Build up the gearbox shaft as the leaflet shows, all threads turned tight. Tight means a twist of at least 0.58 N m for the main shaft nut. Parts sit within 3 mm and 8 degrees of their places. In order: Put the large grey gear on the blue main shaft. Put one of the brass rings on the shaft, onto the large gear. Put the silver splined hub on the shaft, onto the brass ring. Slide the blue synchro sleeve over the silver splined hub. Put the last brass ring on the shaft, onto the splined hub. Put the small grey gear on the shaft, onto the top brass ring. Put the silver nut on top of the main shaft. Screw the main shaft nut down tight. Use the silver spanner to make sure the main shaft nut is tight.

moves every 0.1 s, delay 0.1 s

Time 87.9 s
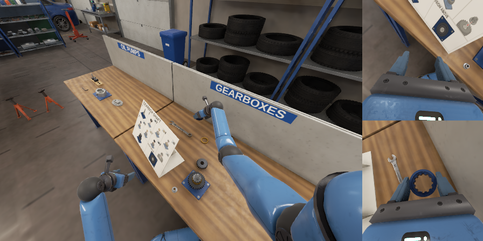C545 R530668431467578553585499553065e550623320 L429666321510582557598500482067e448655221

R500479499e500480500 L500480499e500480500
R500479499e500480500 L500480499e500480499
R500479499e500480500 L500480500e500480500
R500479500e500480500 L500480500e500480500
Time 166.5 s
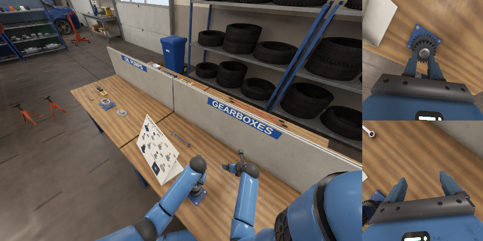C545 R576702351494585552599500513084e548655247 L517696321501600503592500460029e465649258

R476486515491486498500 L454495510511488496500
R477487514490486497500 L454500510512487497500
R478487514490486497500 L456504510513487498500
R479487514491487496460 L458505510513487498500
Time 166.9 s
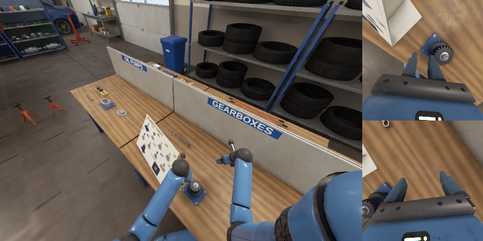C545 R566696357487592537594500533084e553655259 L499693325505598520597500477029e453654248

R480487514491487496460 L458506510513487499500
R480487514491487496460 L457508510513487500500
R479486515491487495461 L457509509513487500500
R478486515491487494500 L456510509512487500500
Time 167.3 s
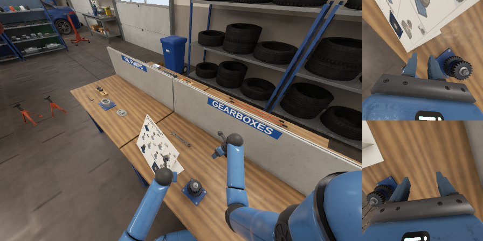C545 R557691364487597521586500552060e553652274 L479696329501592540600500497029e444655235

R478485516492486494500 L457511508511487501500
R478485517493487494500 L461512507510488502500
R478486518493488494500 L472511505507491502500
R479488517494489494500 L483508503503494501500
